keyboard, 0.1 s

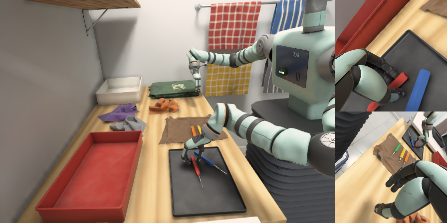R 156 373 1088, 0 100 0, -2 0 -100, 34, tips 13 16 104, 18 62 105, 3 62 105. L 71 461 558, 0 100 0, 100 0 10, 20, tips 12 -23 105, 18 -56 105, 3 -56 105. Base. Camera 1258, -2 43 90, 100 5 0

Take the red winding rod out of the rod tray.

-
